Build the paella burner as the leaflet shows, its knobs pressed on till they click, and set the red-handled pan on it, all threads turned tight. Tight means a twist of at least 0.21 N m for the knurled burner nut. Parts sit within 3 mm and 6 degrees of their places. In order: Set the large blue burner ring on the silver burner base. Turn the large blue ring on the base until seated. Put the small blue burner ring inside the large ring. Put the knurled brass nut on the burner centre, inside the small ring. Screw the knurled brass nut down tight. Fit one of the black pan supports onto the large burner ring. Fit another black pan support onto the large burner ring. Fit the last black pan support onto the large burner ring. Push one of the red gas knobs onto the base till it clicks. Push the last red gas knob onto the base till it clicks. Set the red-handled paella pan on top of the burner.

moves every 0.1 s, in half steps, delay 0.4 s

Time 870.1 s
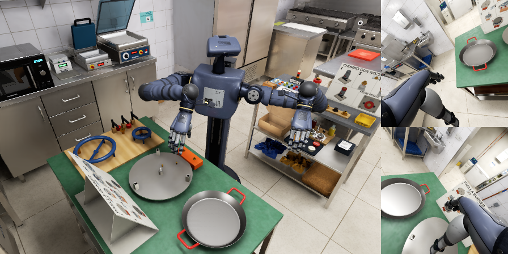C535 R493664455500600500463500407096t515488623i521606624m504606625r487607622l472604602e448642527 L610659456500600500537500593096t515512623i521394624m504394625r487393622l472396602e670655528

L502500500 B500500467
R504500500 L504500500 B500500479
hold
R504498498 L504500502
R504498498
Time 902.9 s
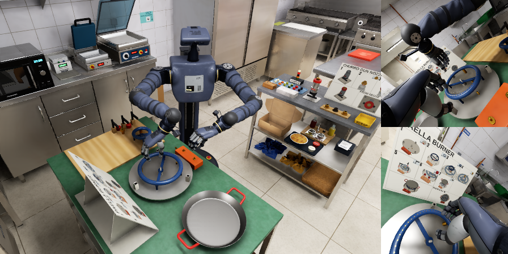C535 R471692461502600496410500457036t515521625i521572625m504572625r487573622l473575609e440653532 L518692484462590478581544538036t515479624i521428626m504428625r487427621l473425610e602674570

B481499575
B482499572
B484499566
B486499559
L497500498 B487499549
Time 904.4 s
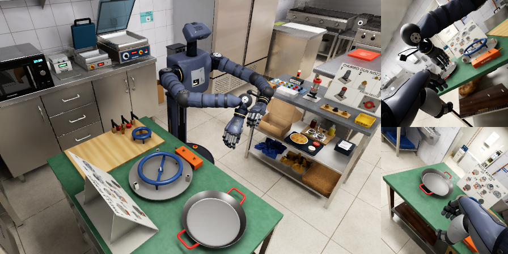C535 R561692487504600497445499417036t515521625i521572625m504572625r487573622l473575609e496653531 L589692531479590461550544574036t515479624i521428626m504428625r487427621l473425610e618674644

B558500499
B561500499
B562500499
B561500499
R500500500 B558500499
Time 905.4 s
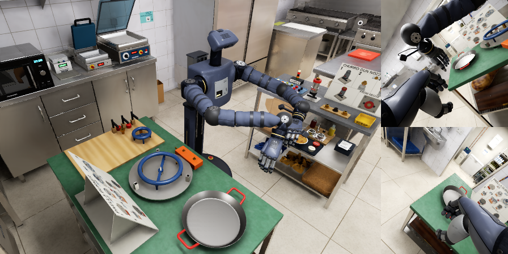C535 R598692446503600497444500417036t515521625i521572625m504572625r487573622l473575609e533653491 L627692490478590461550544574036t515479624i521428626m504428625r487427621l473425610e655674603

B508500499
B501500496
B499500490
B500500481
B501500473
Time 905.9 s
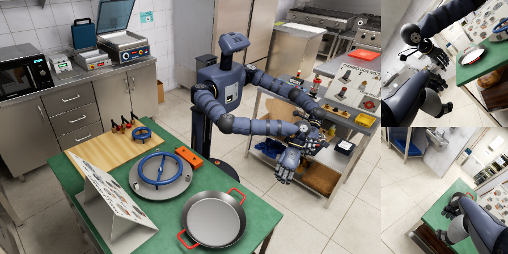C535 R611693432503600497444500417036t515521625i521572625m504572625r487573622l473575609e546653477 L640692476478590461550544574036t515479624i521428626m504428625r487427621l473425610e668674589

R498504496 B502500466
R497502497 L497500497 B502500460
R496498499 B502500454
B502499448
R497498501 B503499442
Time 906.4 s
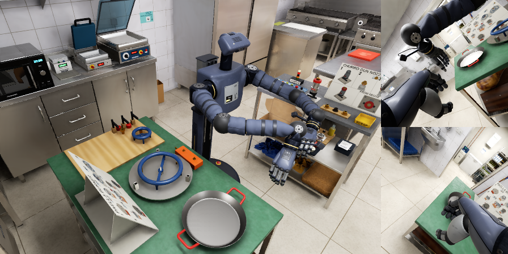C535 R600692428503600497439499421036t515521625i521572625m504572625r487573622l473575609e536653477 L631692470476590463555544571036t515479624i521428626m504428625r487427621l473425610e667674579

L498500499500502500500 B503499437
B504499432
R497500501 B504499428
B504499424
B503499421
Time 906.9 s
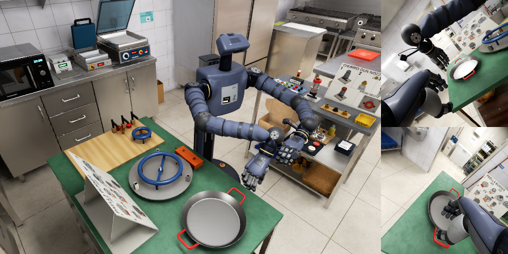C535 R565692420503600496425499434036t515521625i521572625m504572625r487573622l473575609e511653480 L604692455469590468568544559036t515479624i521428626m504428625r487427621l473425610e660674553

B503499419
L498500501 B504499418
B504499417
B504499417
B504499418
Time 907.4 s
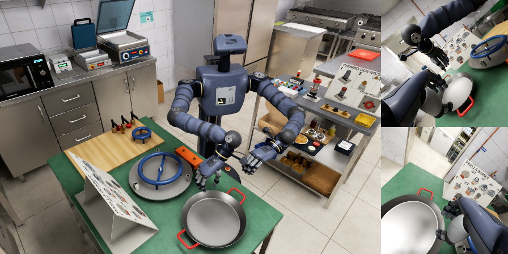C535 R513692420501600496409500458036t515521625i521572625m504572625r487573622l473575609e477653494 L560692443461590478582544536036t515479624i521428626m504428625r487427621l473425610e641674521

B504499419
B503499420
B503499423
B503499426
B503499430
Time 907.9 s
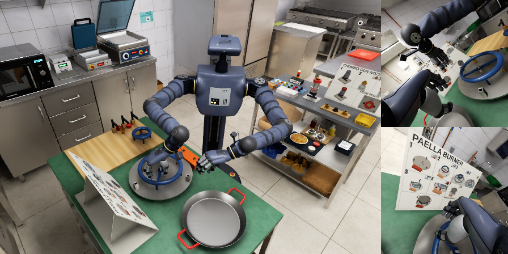C535 R459692437500600496401500488036t515521625i521572625m504572625r487573622l473575609e447653519 L510692444456590492589544509036t515479624i521428626m504428625r487427621l473425610e611674493

L502498499 B503499434
B503499439
B502499445
B502499451
R502498499 B502499457
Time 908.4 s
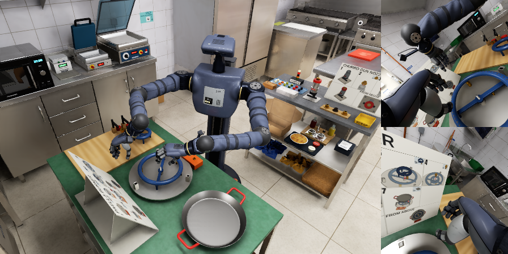C535 R420692464499600496401500514036t515521625i521572625m504572625r487573622l473575609e431653542 L471692457456590503589544486036t515479624i521428626m504428625r487427621l473425610e585674480

L503500498 B501499464
R503500498 B501499471
B501499478
B500499485
R502500496 L503500498
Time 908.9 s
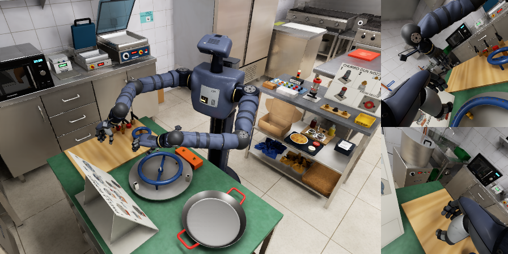C535 R395692491498600496406500533036t515521625i521572625m504572625r487573622l473575609e422653565 L444692474457590512584544468036t515479624i521428626m504428625r487427621l473425610e560674474

hold
hold
L500500500
hold
hold
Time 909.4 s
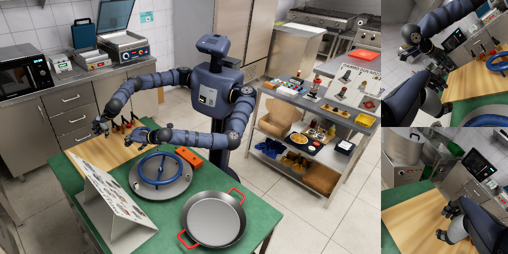C535 R387692501498600496408500540036t515521625i521572625m504572625r487573622l473575609e420653573 L436692481458590515581544462036t515479624i521428626m504428625r487427621l473425610e551674472

hold
hold
R521504484500490500500i500501500m500501500r500501500l500501500 L521504502501488494500t500501500i500499500m500499500r500499500l500499500 B500500500
R544510465500478500500 L544510505502474489500
R569516446503466500500 L566516508504464485500
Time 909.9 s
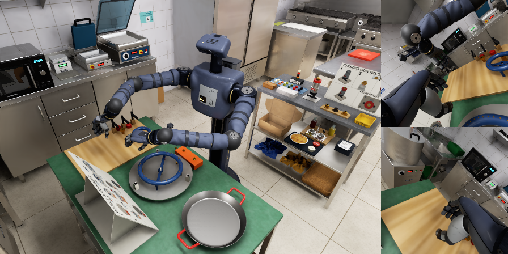C535 R388692501498600496408500540036t515521625i521572625m504572625r487573622l473575609e420653573 L436692481458590515581544463036t515479624i521428626m504428625r487427621l473425610e551674473

R587520432503456500500 L580520510504456479500
R595522423503452500500 L584522512505452476500
R595524423502450499500 L581522511506452478500
R595526423502450499500 L580522510506450478500
R595526423500450500500 L582522509505450476500
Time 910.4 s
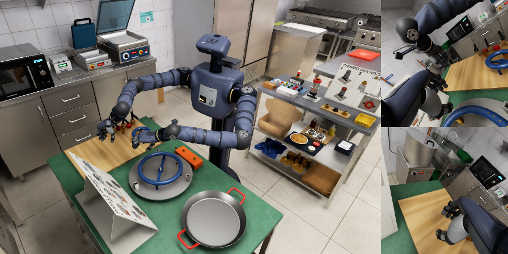C535 R401695490499600497401499517037t515521625i521573625m504573625r487574622l473575609e423654568 L449696482466594507593535486038t515480624i521427626m504427626r487426621l473424610e566667467

R597522422500450500500 L582522509505450476500
R595522423502450499500 L582522509505452476500
R592524426502452499500e549518456 L578526507505454476500
R582528433500458500500 L570532507504458479500e504496502
R555536456500472500500 L544536505504472485500
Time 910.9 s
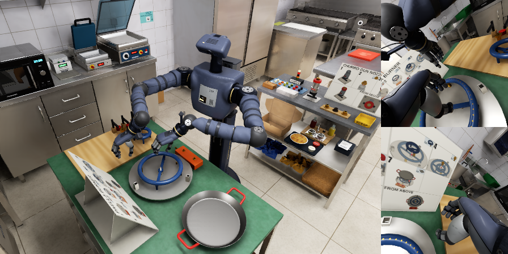C535 R427702469500600499405499470037t515521625i521573625m504573625r487574622l473575609e433656557 L472702485484599499594515531038t515480624i521427626m504427626r487426621l473424610e579662466

R524540479498486501500 L520536503503486490500
R504530495 L504526502
L498510501
hold
R501498502
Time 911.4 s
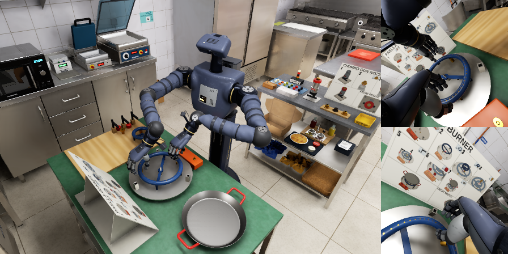C535 R446711455500600501419500441037t515521625i521573625m504573625r487574622l473575609e444661548 L488710486499600500581501558038t515480624i521427626m504427626r487426621l473424610e582663466

R501502502 L500500500
R498512501 L498512501
R498524501 L498524501
R501528502 L500528500
R503524500 L500524500498500501500
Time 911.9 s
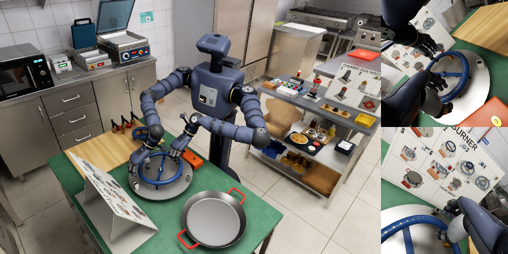C535 R446712455500600500419499441037t515521625i521573625m504573625r487574622l473575609e443662548 L488712486500600500581500559038t515480624i521427626m504427626r487426621l473424610e582664466

R500514500 L500514500
hold
hold
Rt500505500i500496500m500495500r500495500l500497500 Lt500496500i500505500m500505500r500504500l500502500
Rt500506500i500495500r500494500l500496500 Lt500495500i500506500l500503499
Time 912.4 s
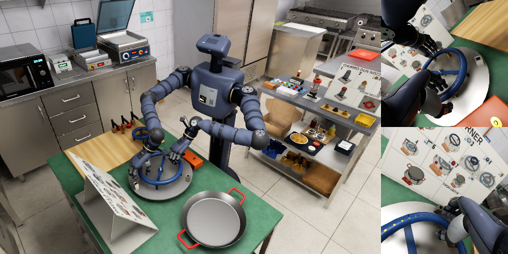C535 R446718455500600500419500441037t515521625i521573625m504573625r487574622l473575609e444664548 L488718486500600500581500559038t515480624i521427626m504427626r487426621l473424610e581667466

Rm500495500r500494500l500496500 Lt500495500i500506500m500505500r500504500
Rt500505500i500495500m500495500r500494500l500496500 Lt500496500i500506500m500505500r500504500l500504500
Rt500504500i500495500m500495500r500494500l500495500 Lt500496500i500506500m500505500r500504500l500505500
Rt500504500i500495500m500494500r500494500l500495500 Lt500496500i500506500m500506500r500499500
Rt499500500i500495500m500494500r500494499l500494500 Lt500496500i500501500m500503500l500505500
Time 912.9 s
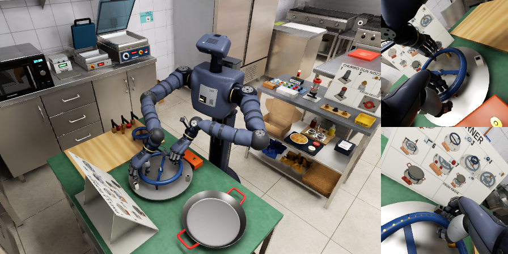C535 R445718455500600500419500441029t515525625i521569625m504569625r487569622l472572609e444665548 L487718486499600500581501559030t515476624i521432626m504431626r487430621l473427609e582667466

Rt500499500i500495500m500494500r500494499l500494500 Lt500496500m500500499l500505500
Ri500495500m500500499r500494500l500494500 Lt500500499i499504499m500502499l500506500
Rt500503499i500499500m500498499r500499500l500493500 Lt501493498i499509498m500504499r500501500l500508500
Rt501512497i500497498m500497498r500498499 Lt502485495i499512496m500507498l500501500
Rt501520494i499493497m500494498r501497499 Lt502478493i500513495m500507497r501502500l500502500
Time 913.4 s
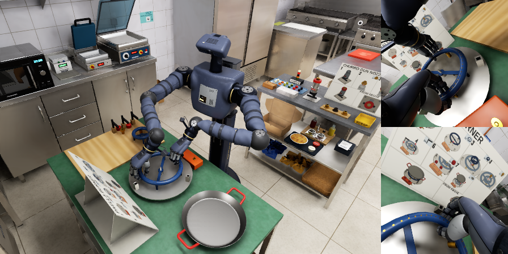C535 R445718455500600500419500442019t515527625i521562626m504561626r487560622l472564610e444664548 L487718486499600500581501559020t515471625i521436626m504436626r487430621l473434609e582667466

R503498500t502524492i499490496m501493497r501496499 L504500502i500512496m500506498r501502500l500503499
Lt502480493r500502500l500502499
R500498500499500498500t502522493 Lr500502500l500503499
Rr500495498 Li499513496r500502500l500502500
R501496502500500500500 L501498502t502481494
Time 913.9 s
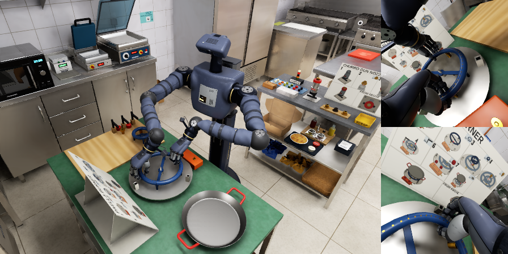C535 R445718455500600500419500441016t515529624i521560625m504561625r487559622l472557610e444665548 L487718486500600499581501558017t515470624i521438625m504438625r488431621l473436610e581667466

R501486502 L501490502
R501478502 L501480502
R501472502 L501474502500500500500r500503499l499502499
R501476502 L502476503e499482498
R500484500 L502482503
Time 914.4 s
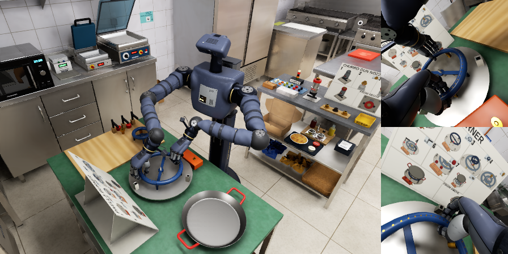C535 R445718455500600500419500441016t515529624i521560625m504560625r487559622l472557610e443665548 L487718486500600499581501558017t515469624i522438626m504437626r488433622l473436610e582667466

R500490500
R501494502
R501496502
hold
hold
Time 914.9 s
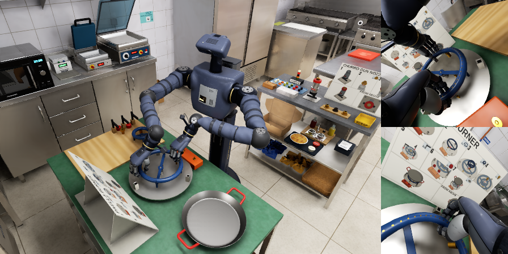C535 R445714455500600500419500441016t515529624i521560625m504560625r487558622l472557610e443662548 L487713486500600499581500558017t515469624i522438626m504437626r488433621l472438609e581664466

R494496512500514500500 L507498492500512500500
R488496521500526500500 L512498483500524500500
R486496525500532500500e500510503 L516496478500530500500
R488496527499534498500e500510500 L515496474500534500500
R488498531499536498500e498504501 L512498473500534500500
R490496533500536500500e500500500 L511498472500534500500
R491498532500534500500e500500500 L508496471500534500500
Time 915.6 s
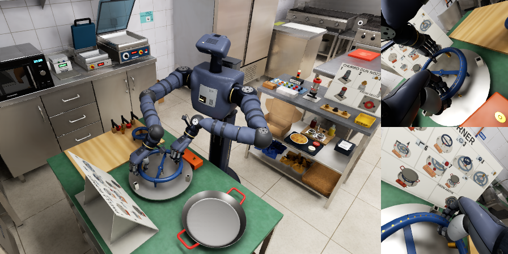C535 R444713457500600500414500449016t515529624i521560625m505560625r487558622l472557610e443662548 L489713484500600499586500551017t515470624i522438626m504438626r488434621l472438609e585664466

R494498532500534500500e500500500 L508496471500534500500
R497498532500536500500e502498499 L506496471500534500500
R498496531500536500500e505504496 L503496470500534500500
R501496532500534500500e503502498 L500496470500534500500
R502498533500534500500e502496499 L498498471498534501500t501480493m500506497r500501500l501500500
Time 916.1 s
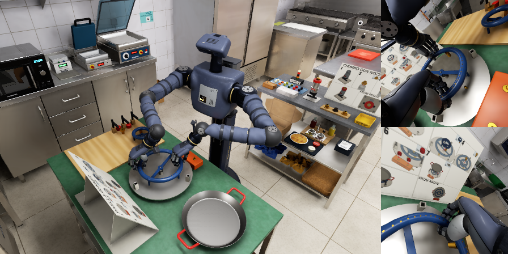C535 R441713465500600499402500479016t515529624i521560625m505560625r487558622l472557610e442663549 L492713476500600499598500521017t515470624i522438626m504438626r488434621l472438609e595662467

R505498534500534500500e500488500 L497498472498534501500
R507496532500534500500t501521493i500491497r501495498e502480496 L496496471499534498500
R508496531502534499500e503480498 L493498470499534498500l500499500
R510496530502536499500e506482495 L491498472498534501500
R513496530500536500500e505484496 L490496473498534501500
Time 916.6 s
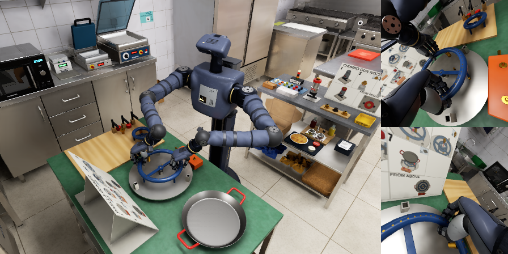C535 R440714473500600498401500511016t515529624i521560625m505560625r487558622l472557610e442664549 L492713468500600499599500488017t515470624i522439626m504438626r488434621l472438609e595663467

R516498528500534500500e505486496 L489496476499534498500
R514496525500530500500e505488496 L487496480500530500500
R513498520500524500500 L488498484500524500500
R510498513500514500500e503490498 L493496490498514501500e480498500
Re502490499
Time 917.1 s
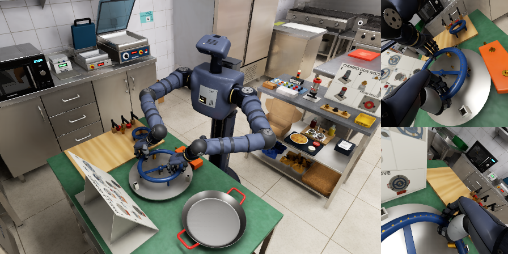C535 R443713482499600498411500545016t515529624i521560625m505560625r487558622l472557610e443659548 L490713459499600499589500455017t515470624i522439626m504438625r488433621l473437609e585666466

hold
hold
hold
hold
hold
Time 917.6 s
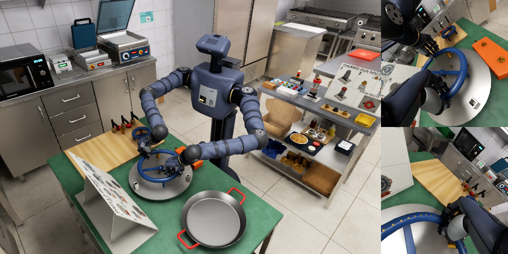C535 R445714486499600498419500558016t515529624i521560625m505560625r487558622l472557610e444657548 L487713456499600499581500442017t515470624i522439626m504438625r488434621l473437609e580666466

L500496503
hold
L500496503
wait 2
R502500499 L500500503
R500504500502500499500m500493497r501494497 L500504503502500499500
R501508502e503498498 L500508503e494502499
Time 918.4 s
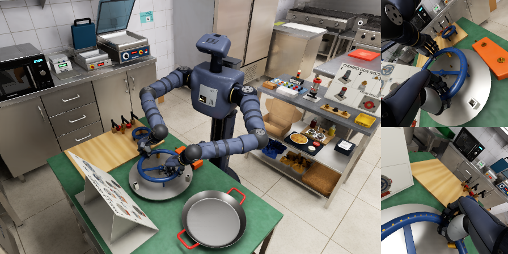C535 R445713486499600498418500558016t515530624i521560625m505560625r487558622l472557610e444657548 L487713456499600498581500442017t515470624i522439626m504438625r488434621l473437609e580665466

R500510500e503496498 L500508503e497504500
R500508500e503498498 L500508503500498500500e497508500
R501506502e502500499 L500508503
R503508500e503502498 L501508502
R503508500e503502498 L501508502
R501508502e503498498 L501508502m501505498r500502499
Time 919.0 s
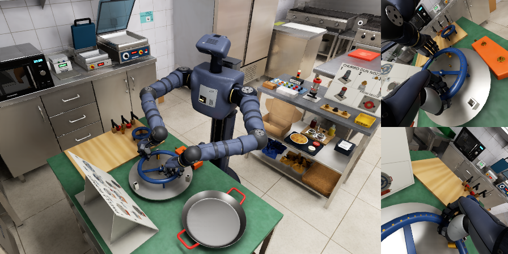C535 R445716486500600499418500558016t515530624i521560625m504560625r487558621l472557610e444657547 L487715456499600499582500442017t515470624i522439626m504438625r488434621l473437609e580667466

R501504502 L500504503
hold
hold
R500502500t500515496i500494498m500495498r501496499 L500500503t501485496i499508497m500503499r500501500
Rt500504499i500498500m500499500r500499500 Lt500496499i500502499m500501500
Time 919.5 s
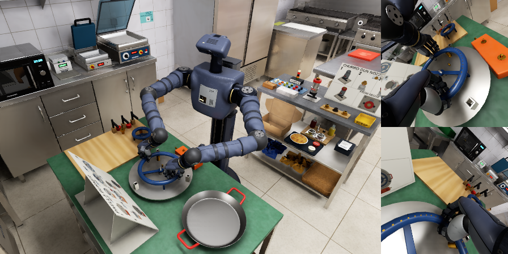C535 R445718486499600499418500558015t515530624i521560625m504560625r487558621l472557610e445657547 L487718456499600499582500443017t515470624i521439626m505438625r488434621l473437609e580668466

Rt500499500i500501500m500501500r500501500l500501500 Lt500501500i500499500m500499500r500499500l500499500
Rt500498500i500502500m500502500r500502500l500503500 Lt500502500i500498500m500498500r500497500l500497500
Rt500497500i500503500m500503500r500503500l500504500 Lt500502500i500496500m500496500r500496500l500496500
Rt500496500i500505500m500505500r500505500l500506500 Lt500503500i500494500m500495500r500495500l500495500
Rt500493500i500509500m500509500r500510500l500512500 Lt501508500i500490500m500492500r500493500l500492500
Rt500495500m500508500r500510500l500511500 Lt501506500i500493500r500496500l499493501
Rl501510500 Lt501503500r500499500
Rl500506500 Lt500499500l500498500
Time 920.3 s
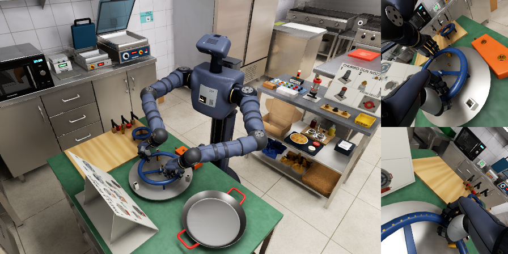C535 R445719486500600499418500558020t515527624i522563625m504563625r487561622l472559609e445657547 L487718456499600499582500443022t514474624i521437626m505436625r488431621l473434609e580668466

R500492500500498500500i499501500r500501500 L500494500t500499500l500499500
R500470497500496500500e501468502 L501472502500498500500
R501452492500490500500t500499500i500502500m500501500r500502500l500501500e507444500 L500452510500490500500t500501500i500499500m499499500r500499500l500499500
R501448474500470500500 L502448529500470500500l500499500
R502456459502450499500m500501500 L502458543500450500500
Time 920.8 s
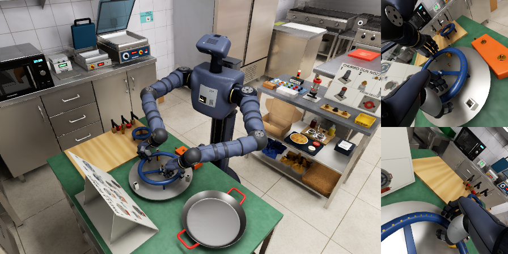C535 R445719486500600499418500558036t515521624i522571625m504572625r487572622l472574610e445657547 L487718456499600499582500443036t515479624i521428626m505428626r488427621l473426609e580668466

R501474452502442499500 L502476549500442500500
R499490448500440500500 L500490550502440499500
R499498448498440501500 L498496551503440500500
R499498448498440501500 L500498553501440502500
R499498448500440500500 L501500552500440500500e497476500
